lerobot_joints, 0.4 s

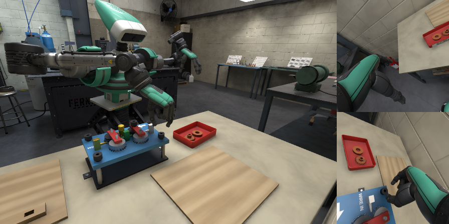R joints 132 72 -120 105 98 -54 3, 538 -293 146, -1 -1 -100, 89 46 -1, 17, tips 15 24 124, 15 69 125, 6 43 74, -10 40 66, -21 39 59. L joints 91 78 -45 139 85 -97 57, 379 228 253, 1 0 -100, -100 0 -1, 96, tips 15 12 123, 21 -106 124, 4 -106 125, -13 -107 122, -28 -104 102. Torso joints 228. Base. Camera 822 -707 383, -49 79 -36, 84 54 3
{"right_j1.pos": 131.9, "right_j2.pos": 72.2, "right_j3.pos": -119.5, "right_j4.pos": 104.7, "right_j5.pos": 97.8, "right_j6.pos": -53.9, "right_j7.pos": 3.4, "right_grip.pos": 18, "right_thumb_x.pos": 14.7, "right_thumb_y.pos": 24.0, "right_thumb_z.pos": 124.4, "right_index_x.pos": 15.3, "right_index_y.pos": 69.2, "right_index_z.pos": 125.4, "right_middle_x.pos": 6.1, "right_middle_y.pos": 43.2, "right_middle_z.pos": 74.2, "right_ring_x.pos": -9.7, "right_ring_y.pos": 40.4, "right_ring_z.pos": 66.1, "right_little_x.pos": -21.5, "right_little_y.pos": 39.3, "right_little_z.pos": 59.2, "left_j1.pos": 91.1, "left_j2.pos": 77.5, "left_j3.pos": -45.2, "left_j4.pos": 138.9, "left_j5.pos": 84.9, "left_j6.pos": -97.1, "left_j7.pos": 57.4, "left_grip.pos": 100, "left_thumb_x.pos": 15.0, "left_thumb_y.pos": 12.0, "left_thumb_z.pos": 123.1, "left_index_x.pos": 21.1, "left_index_y.pos": -105.7, "left_index_z.pos": 124.2, "left_middle_x.pos": 4.0, "left_middle_y.pos": -106.2, "left_middle_z.pos": 125.3, "left_ring_x.pos": -12.6, "left_ring_y.pos": -106.9, "left_ring_z.pos": 121.5, "left_little_x.pos": -28.2, "left_little_y.pos": -104.4, "left_little_z.pos": 102.2, "t1.pos": 227.9, "forward.pos": 0.0, "left.pos": 0.0, "turn_left.pos": 0.0}

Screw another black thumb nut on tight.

{"right_j1.pos": 130.3, "right_j2.pos": 72.5, "right_j3.pos": -119.7, "right_j4.pos": 104.6, "right_j5.pos": 97.9, "right_j6.pos": -51.8, "right_j7.pos": 1.8, "right_grip.pos": 18, "right_thumb_x.pos": 14.3, "right_thumb_y.pos": 23.9, "right_thumb_z.pos": 124.7, "right_index_x.pos": 15.2, "right_index_y.pos": 68.6, "right_index_z.pos": 124.7, "right_middle_x.pos": 6.0, "right_middle_y.pos": 43.3, "right_middle_z.pos": 74.5, "right_ring_x.pos": -9.8, "right_ring_y.pos": 40.4, "right_ring_z.pos": 66.2, "right_little_x.pos": -20.7, "right_little_y.pos": 39.4, "right_little_z.pos": 59.3, "left_j1.pos": 91.0, "left_j2.pos": 77.6, "left_j3.pos": -45.3, "left_j4.pos": 138.8, "left_j5.pos": 84.9, "left_j6.pos": -97.0, "left_j7.pos": 57.4, "left_grip.pos": 100, "left_thumb_x.pos": 15.0, "left_thumb_y.pos": 12.0, "left_thumb_z.pos": 123.1, "left_index_x.pos": 21.1, "left_index_y.pos": -105.7, "left_index_z.pos": 124.2, "left_middle_x.pos": 4.0, "left_middle_y.pos": -106.2, "left_middle_z.pos": 125.3, "left_ring_x.pos": -12.6, "left_ring_y.pos": -106.9, "left_ring_z.pos": 121.5, "left_little_x.pos": -28.2, "left_little_y.pos": -104.4, "left_little_z.pos": 102.2, "t1.pos": 227.8, "forward.pos": 0.0, "left.pos": 0.0, "turn_left.pos": 0.0}
